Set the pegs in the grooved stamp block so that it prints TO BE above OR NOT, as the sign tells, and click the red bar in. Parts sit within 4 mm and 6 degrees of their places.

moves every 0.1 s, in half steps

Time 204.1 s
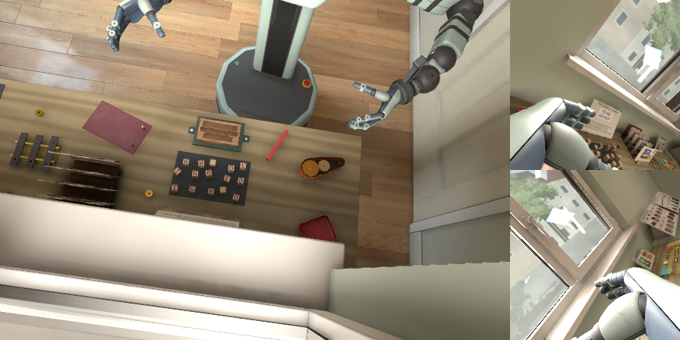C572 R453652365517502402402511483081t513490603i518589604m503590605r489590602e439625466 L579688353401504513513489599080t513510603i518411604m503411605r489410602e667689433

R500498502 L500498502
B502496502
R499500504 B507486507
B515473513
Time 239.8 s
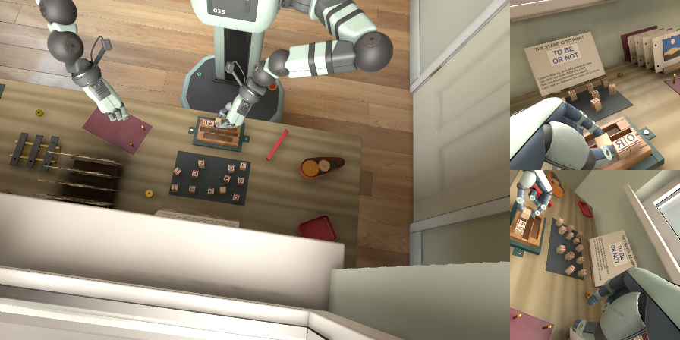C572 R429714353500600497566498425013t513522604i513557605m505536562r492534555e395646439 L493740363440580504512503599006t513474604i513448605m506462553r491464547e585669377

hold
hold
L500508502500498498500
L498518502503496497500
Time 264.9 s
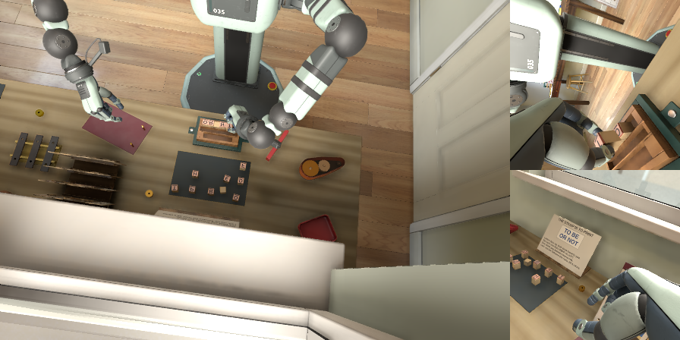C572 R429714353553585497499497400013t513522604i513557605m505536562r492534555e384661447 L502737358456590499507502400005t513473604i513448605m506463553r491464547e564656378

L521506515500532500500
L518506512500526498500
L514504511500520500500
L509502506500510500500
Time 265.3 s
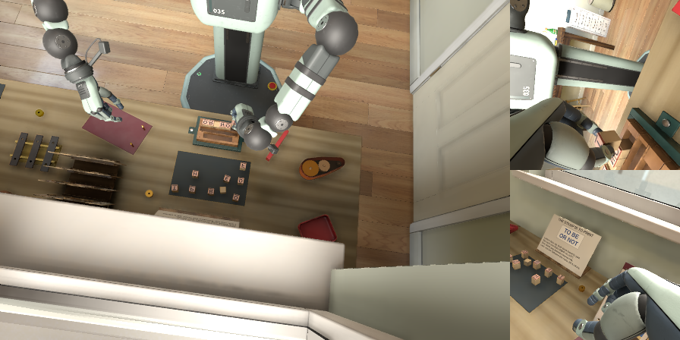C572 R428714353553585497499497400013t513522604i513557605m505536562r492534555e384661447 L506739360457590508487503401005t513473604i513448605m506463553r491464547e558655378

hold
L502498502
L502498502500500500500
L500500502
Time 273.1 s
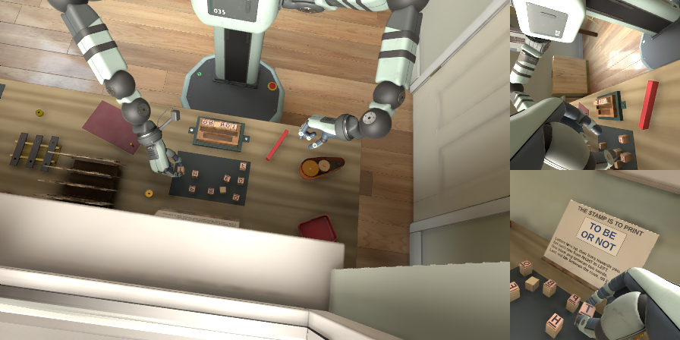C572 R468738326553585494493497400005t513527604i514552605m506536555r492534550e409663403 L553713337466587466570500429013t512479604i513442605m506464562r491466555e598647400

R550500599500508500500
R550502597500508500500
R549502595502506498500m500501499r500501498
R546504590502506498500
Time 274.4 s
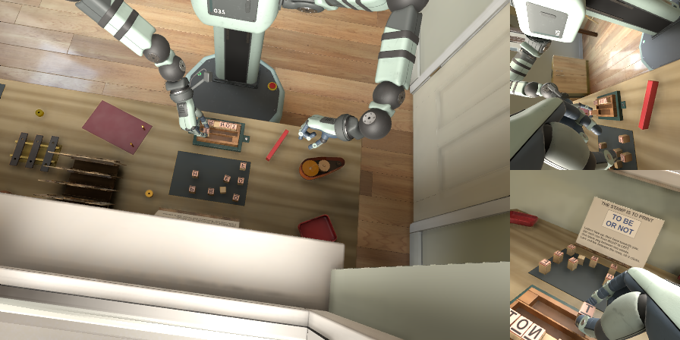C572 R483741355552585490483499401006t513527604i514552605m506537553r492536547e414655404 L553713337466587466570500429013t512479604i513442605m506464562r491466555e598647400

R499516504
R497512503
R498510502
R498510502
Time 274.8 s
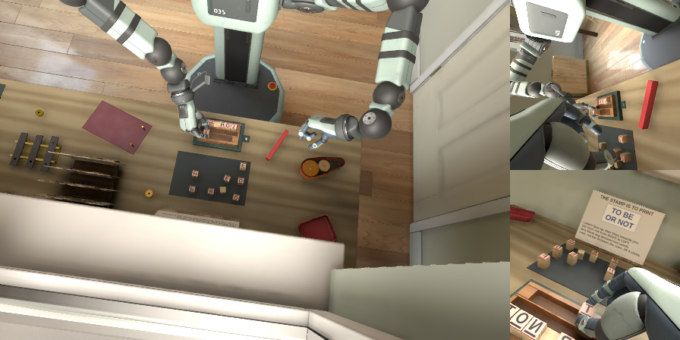C572 R483745355552585490481500402006t513527604i514552605m506537553r492536547e414657402 L553713337466587466570500429013t512479604i513442605m506464562r491466555e598647400

R498510502
R497510503
R497508503
Rt503509498
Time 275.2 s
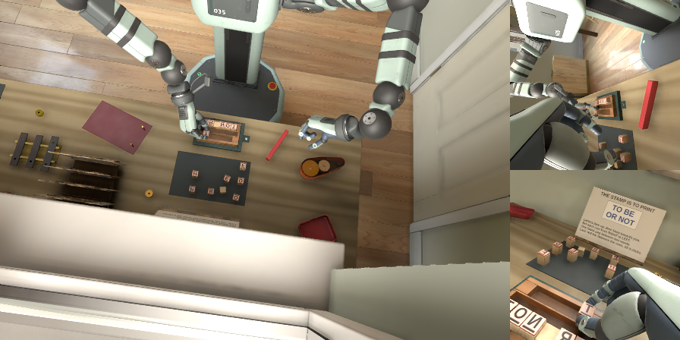C572 R483747355552585490481500402005t513527604i514552605m506537553r492536547e414659402 L553713337466587466570500429013t512479604i513442605m506464562r491466555e598647400

R500500502
hold
hold
Rt500505499i500495499
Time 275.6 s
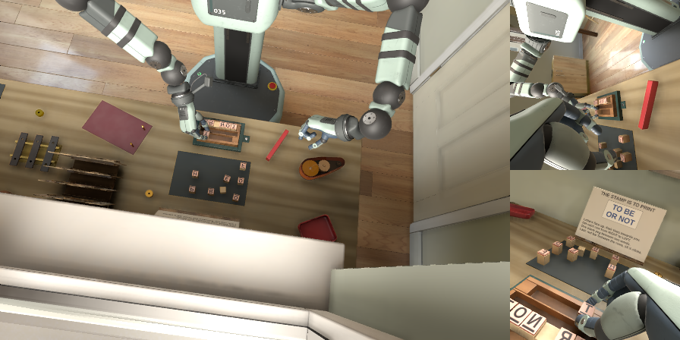C572 R483747355552585490481500402006t513527604i514552605m506537553r492536547e414659401 L553713337466587466570500429013t512479604i513442605m506464562r491466555e598647400

Rt500500499i500499500
Rt500499500i500501500
hold
Rt500499500i500501500
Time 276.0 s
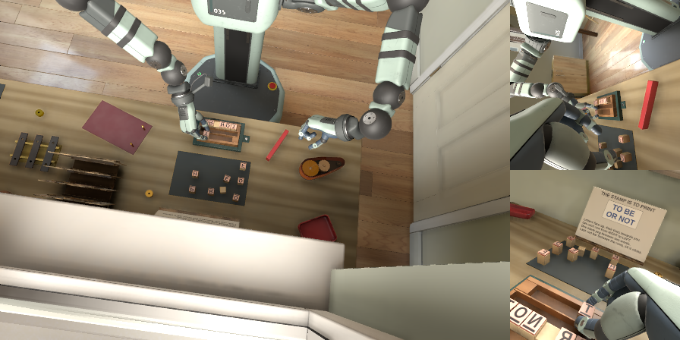C572 R483747355552585490481500402008t513525604i513554605m506537553r492536547e414659401 L553713337466587466570500429013t512479604i513442605m506464562r491466555e598647400

hold
Rt500497500i500503500
Ri500502500
Rm500500502r500499502
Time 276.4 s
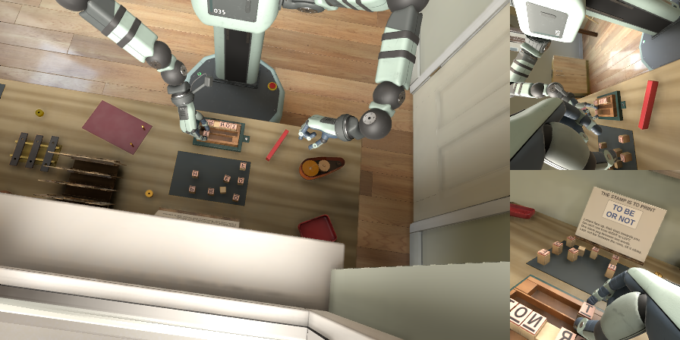C572 R483747355552585490481500402011t513523604i513556605m506537553r492536547e414659401 L553713337466587466570500429013t512479604i513442605m506464562r491466555e598647400

Rm500500505r500499504
R500488502t500499500i499501500m500499506r500499504
R500468500m500499506r500499505
R506454483t500499500m500500502r500499504
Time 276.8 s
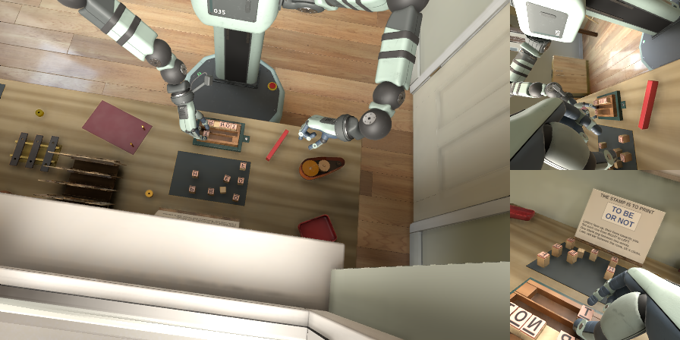C572 R483744355552585490481500402012t513522604i513557605m506536559r492534552e414657403 L553713337466588466570500429013t512479604i513442605m506464562r491466555e598647400

R517456459498502500500m500500502r500499503
R527470434498504502500m500500502r500500502
R532490419
R534504411498502500500
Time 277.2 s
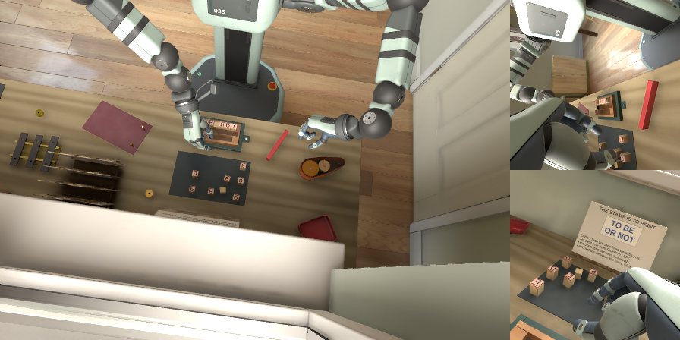C572 R487738344551585488479499402013t513522604i513558605m506536561r492534555e422654400 L553713337466587466570500429013t512479604i513442605m506464562r491466555e598647400

R534510411498504500500
R533508413
R535508415498502500500
R534512419496502499500
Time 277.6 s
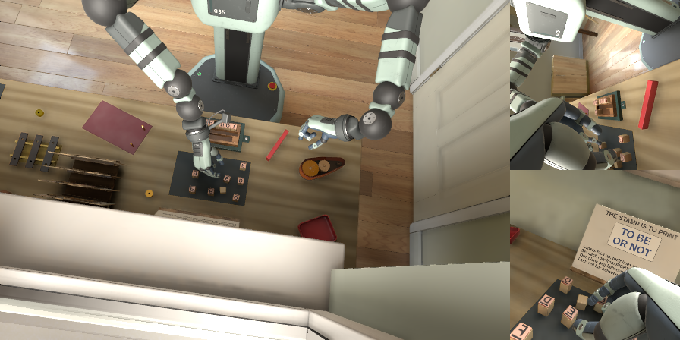C572 R495741325551585487477499403013t513522604i513558605m506536562r492534555e434660392 L553713337466587466570500429013t512479604i513442605m506464562r491466555e598647400

R533518425496504499500
R527520440
R523518460
R513512476498502500500
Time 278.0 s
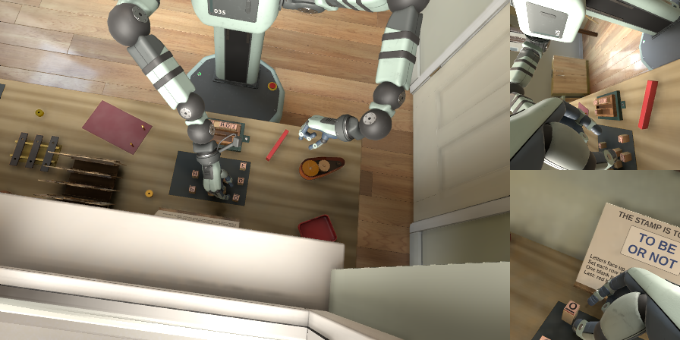C572 R502745309551585485475498403013t513522604i513558605m506536562r492534555e444669387 L553713337466587466570500429013t512479604i513442605m506464562r491466555e598647400

hold
hold
hold
R500498502
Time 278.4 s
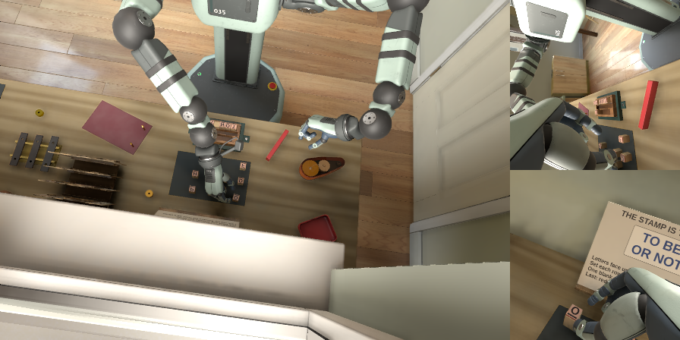C572 R503746307551585484475497403013t513522604i513558605m506536562r492534555e445670386 L553713337466587466570500429013t512479604i513442605m506464562r491466555e598647400

R504504501
R513516497
R517520496500502500500
R513518499
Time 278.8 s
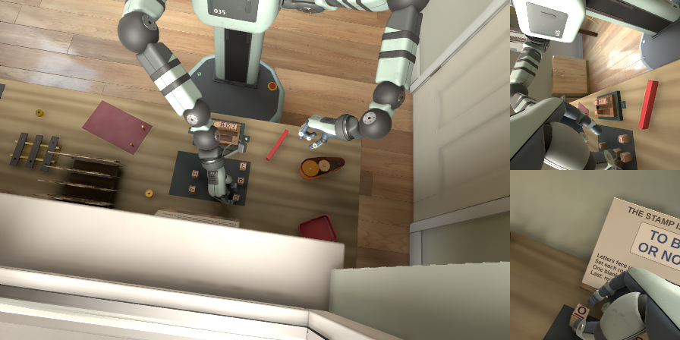C572 R505749307551585484474497403013t513522604i513558605m506536562r492534555e448673385 L553713337466587466570500429013t512479604i513442605m506464562r491466555e598647400

R506512499
hold
hold
hold
Rt500503500i500496500
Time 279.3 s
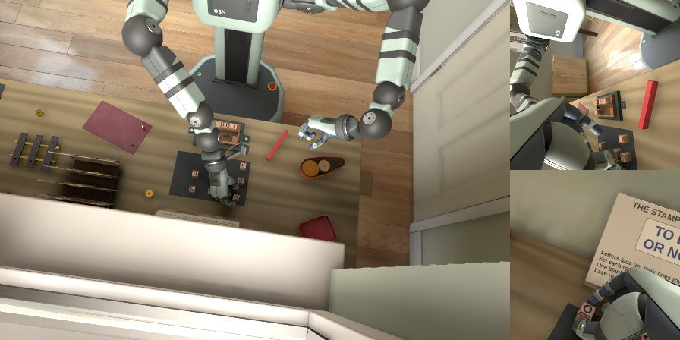C572 R506751306551585484474497404013t513522604i513558605m506536562r492534555e449675385 L553713337466587466570500429013t512479604i513442605m506464562r491466555e598647400

Rt500504500i500495500
hold
Rt500501500i500497499
Rt500505499i501493498m500500499r500500499
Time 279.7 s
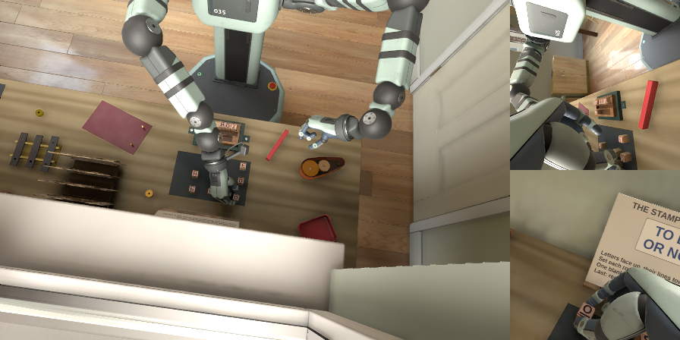C572 R506751306551585484474497404008t513525604i513553605m506536562r492534555e449674385 L553713337466587466570500429013t512479604i513442605m506464562r491466555e598647400

R499498504t501509498i502490497m500500497r500500497
R499486504t501511497i502490497
R500464502t501511497m500500497
R495446513500498500500i501490497m500500497r500500498
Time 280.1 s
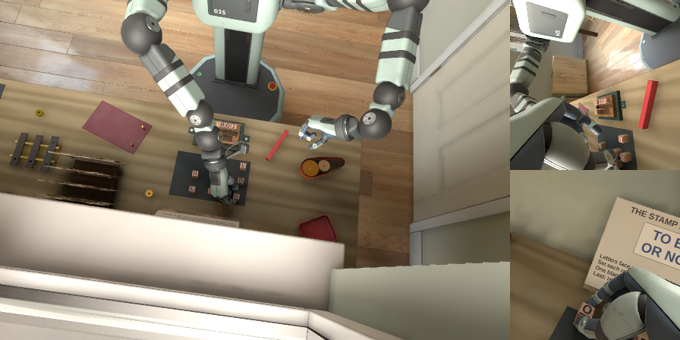C572 R506748306551585484474497404006t513526604i514551605m506536559r492534553e449672385 L553713337466587466570500429013t512479604i513442605m506464562r491466555e598647400

R486438534500496500500r500500498e468454516
R477448556500496500500m500500497r500500498e450452522
R467474577500494500500
R464494590500494500500m500500497r500500498
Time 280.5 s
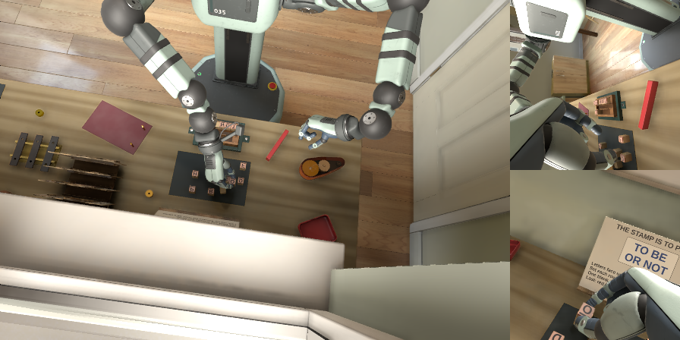C572 R503738315551585485476497403006t513526604i513551605m506536556r492534551e439662390 L553713337466587466570500429013t512479604i513442605m506464562r491466555e598647400

R463500594500494500500
R463500596500494500500
R463500596500494500500m500501499r500501498
R463500592502494500500
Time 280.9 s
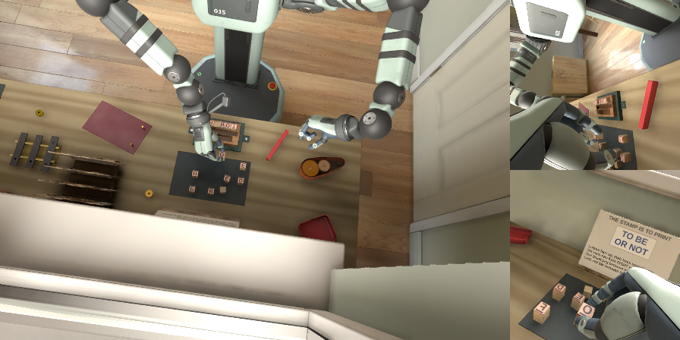C572 R494738337552585487481496402006t513526604i513551605m506537553r492534548e427655397 L553713337466587466570500429013t512479604i513442605m506464562r491466555e598647400

R467502587502494500500
R472506572500494500500
R478510553r500501499
R486510534
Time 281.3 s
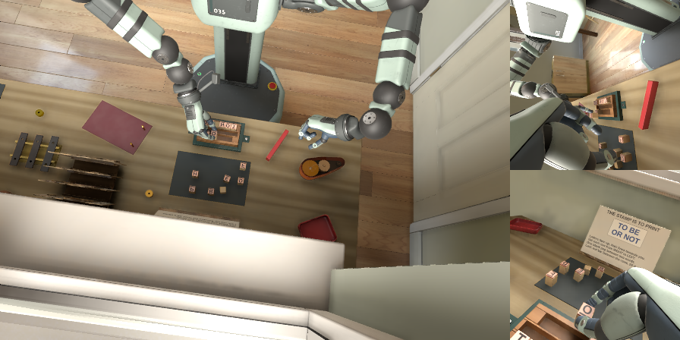C572 R489739351552585489484496401006t513526604i513551605m506537553r492535547e419653402 L553713337466587466570500429013t512479604i513442605m506464562r491466555e598647400

R495504515502498500500
hold
hold
hold
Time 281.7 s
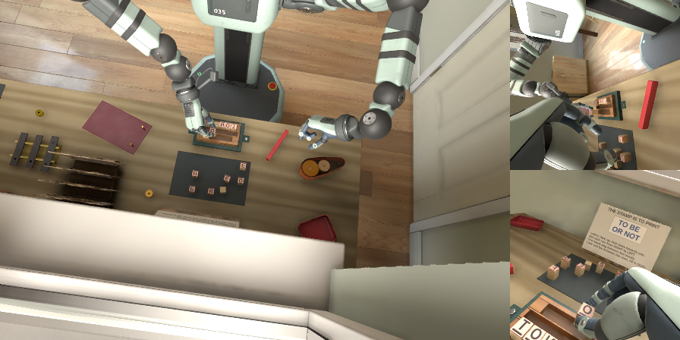C572 R488740354552585490485497401006t513526604i513551605m506537553r492536546e418653403 L553713337466587466570500429013t512479604i513442605m506464562r491466555e598647400

R498510502506502499500
R496520499511502498500
R496520499509502498500
R498514502
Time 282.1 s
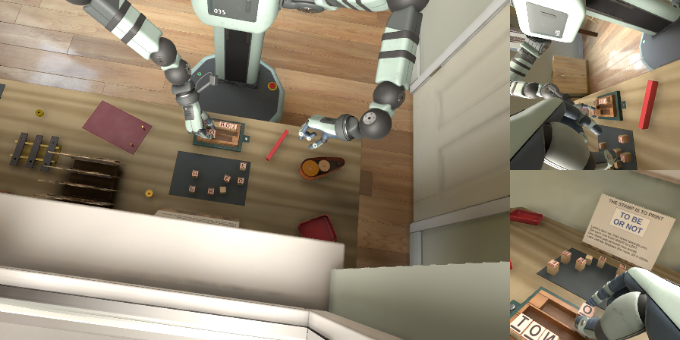C572 R488743354553585494484503401006t513526604i513551605m506537553r492536546e418655402 L553713337466587466570500429013t512479604i513442605m506464562r491466555e598647400

R497512503
R497510503
R498510502
R498512502
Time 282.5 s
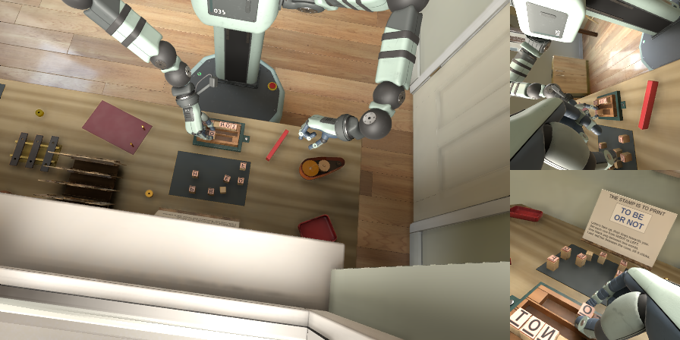C572 R487745354553585494484503401006t513526604i513551605m506537553r492536546e418657401 L553713337466587466570500429013t512479604i513442605m506464562r491466555e598647400

R498510502e493516494
R498506502
hold
hold
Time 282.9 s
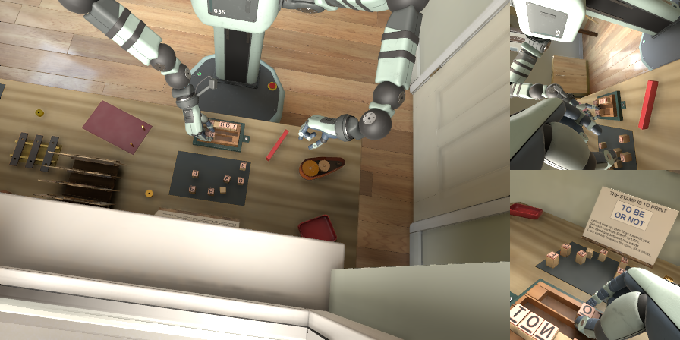C572 R487747354553585494484503401006t513526604i513551605m506537553r492536546e417659400 L553713337466587466570500429013t512479604i513442605m506464562r491466555e598647400

hold
Rt501506499i501495499
Rt500499500i500499500
Ri500501500
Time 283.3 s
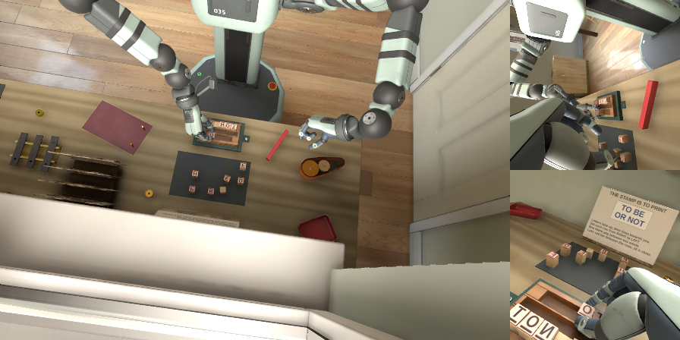C572 R487747354553585494484503401007t513525604i513552605m506537553r492536546e417659400 L553713337466587466570500429013t512479604i513442605m506464562r491466555e598647400

Rt500499500
Ri500501500
Rt500499500i500501500
Rt500497500i500503500
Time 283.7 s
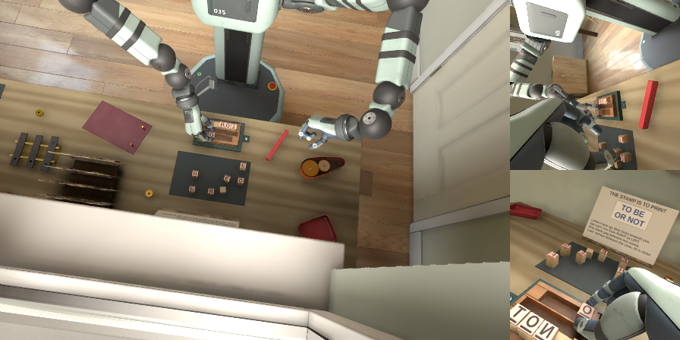C572 R487747354553585494484503401009t513524604i513553605m506537553r492536546e417659400 L553713337466587466570500429013t512479604i513442605m506464562r491466555e598647400

hold
Rt500499500i500503500m500499503r500499503
Rm500499506r500499504
R500488502m499500507r500499504
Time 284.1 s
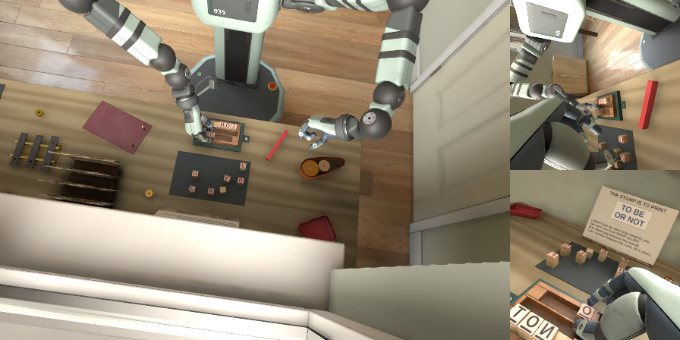C572 R487747354553585494484503401013t513522604i513557605m506536556r492535549e417659400 L553713337466587466570500429013t512479604i513442605m506464562r491466555e598647400

R500468500t500499500i500501500m499500505r500499505
R502456482500496502500m500500502r500499505
R505458450497492505500m500500502
R508472424497488505500
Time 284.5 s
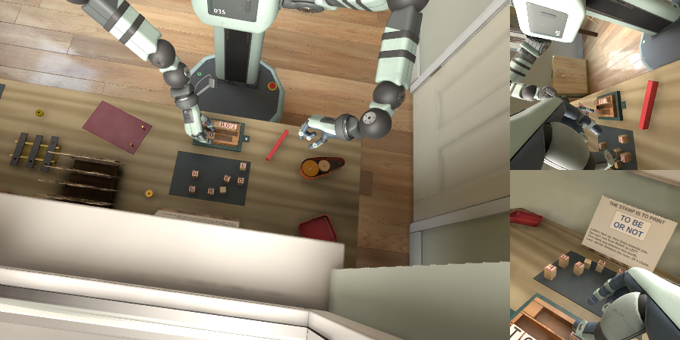C572 R488740349551586495487502401014t513521604i513558605m505536560r492534555e418654402 L553713337466587466570500429013t512479604i513442605m506464562r491466555e598647400

R510494408496486507500
R509508404496486507500m500500501
R511510404496486507500
R512512408497488505500
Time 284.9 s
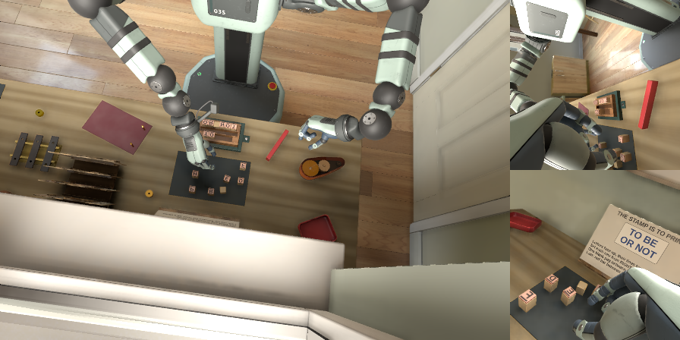C572 R490741328547588498497500400014t513521604i513558605m505536562r492534555e425659396 L553713337466588466570500429013t512479604i513442605m506464562r491466555e598647400

R514518417495488505500
R513522431495490505500
R513522452497492503500
R508514473498496502500
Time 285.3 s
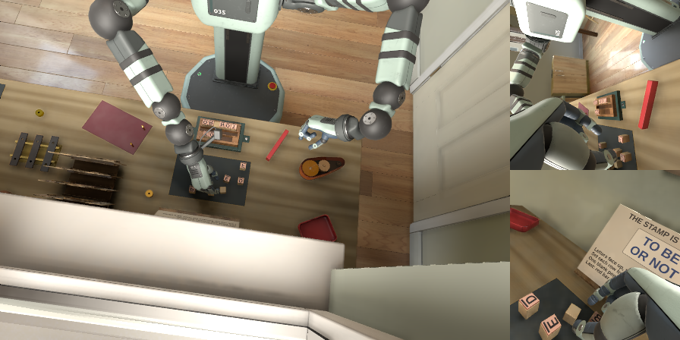C572 R492745314544590500505498400014t513521604i513558605m505536562r492534555e434667389 L553713337466587466570500429013t512479604i513442605m506464562r491466555e598647400

R502506492
hold
hold
hold
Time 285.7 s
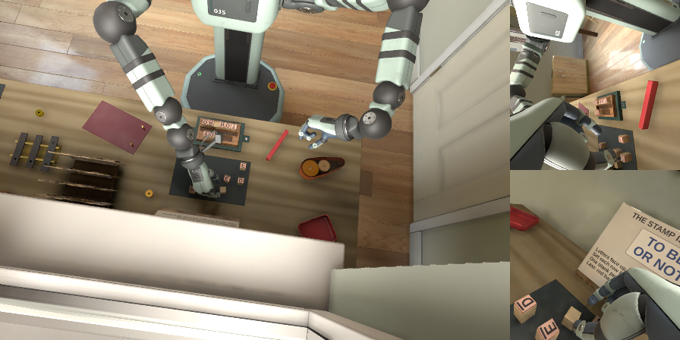C572 R493746312544590500506497400014t513521604i513558605m505536562r492534555e435669388 L553713337466587466570500429013t512479604i513442605m506464562r491466555e598647400

R508512502500502500500
R514524501500504500500
R516524503
R510518502
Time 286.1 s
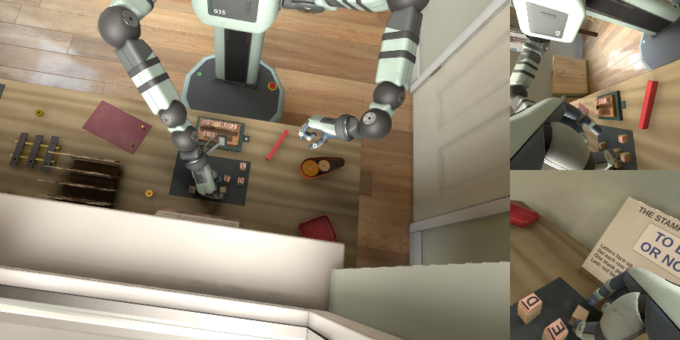C572 R495750312544590499504497400014t513521604i513558605m505536562r492534555e437671387 L553713337466587466570500429013t512479604i513442605m506464562r491466555e598647400

R503510503
hold
hold
Rt500502500i500498500
Rt500505500i500495500
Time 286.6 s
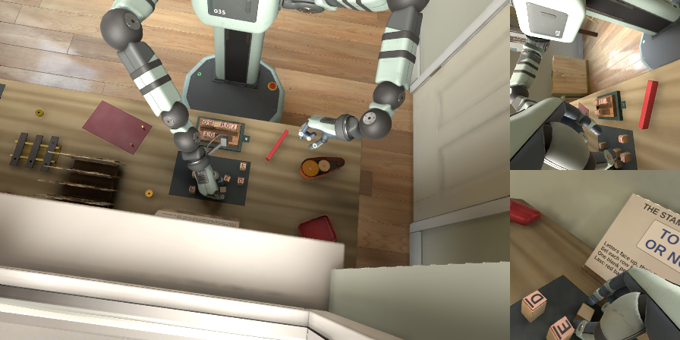C572 R496752312544590499504497400014t513521604i513558605m505536562r492534555e438672387 L553713337466587466570500429013t512479604i513442605m506464562r491466555e598647400

Ri500495500
Rt500501500i500498500
Rt500505499i500494499m500500499
Rt501510497i501490497m500500498r500500498
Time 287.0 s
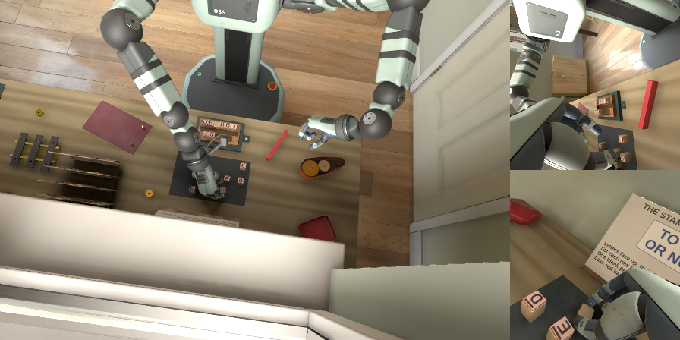C572 R496752312544590499504497400008t513525604i513553605m505536562r492534555e438672387 L553713337466587466570500429013t512479604i513442605m506464562r491466555e598647400

R500494502t501512497i502489496m500500497
R500476502m500500497r500500497
R499454506m500500497
R496440526500504500500i501490497m500500497r500500498
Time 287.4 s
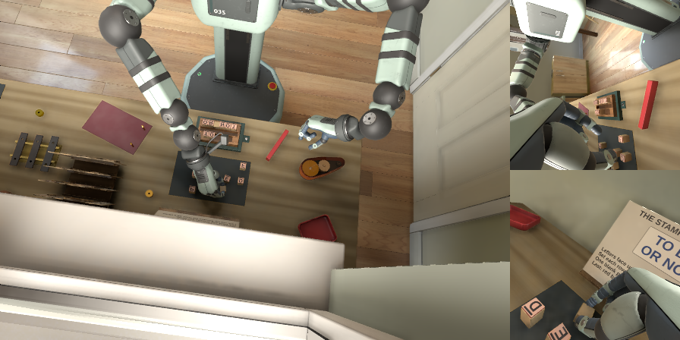C572 R497749312544590499504497400005t513526604i514552605m505536559r492534552e438669388 L553713337466587466570500429013t512479604i513442605m506464562r491466555e598647400

R493440552500508500500r500500498e472448527
R491460578500512500500m500500497r500500498e463454529
R487486595500512500500e465460529
R488498602500512500500m500500498r500500498
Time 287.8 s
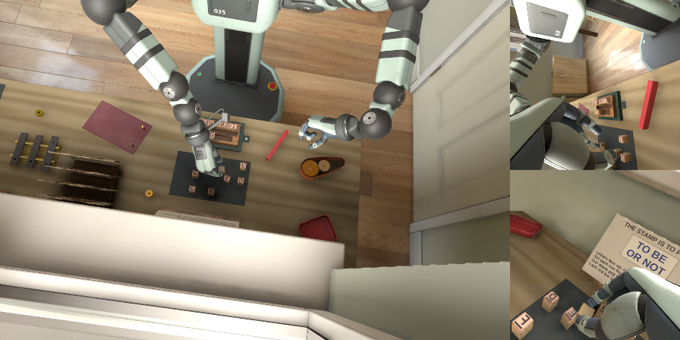C572 R495739324544590496497497400005t513526604i513552605m505536555r492534550e431658394 L553713337466587466570500429013t512479604i513442605m506464562r491466555e598647400

R488502602500512500500
R491502598500512500500
R491506590500510498500m500501499r500501499
R493508570500508498500
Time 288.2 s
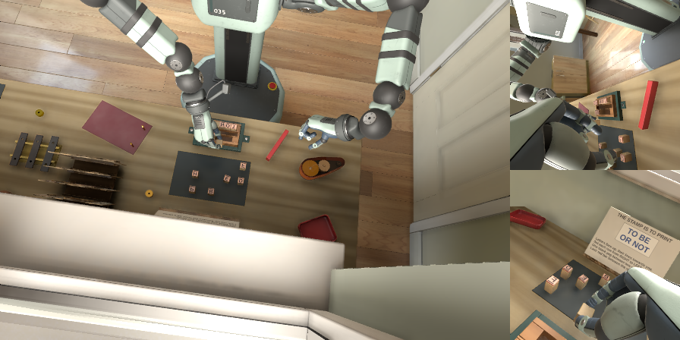C572 R493739347543590491488496401006t513526604i513552605m506537554r492534548e428652399 L553713337466587466570500429013t512479604i513442605m506464562r491466555e598647400

R494510548502504500500
R496506526502502500500
R498502510m500501499r499501499
hold
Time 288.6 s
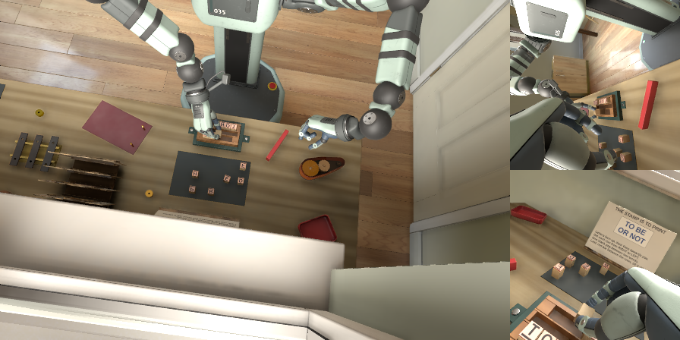C572 R492741353543590491485497401006t513526604i513552605m506538553r491535547e428650400 L553713337466587466570500429013t512479604i513442605m506464562r491466555e598647400

hold
R499510504500500502500
R499520506499500504500
R499520504
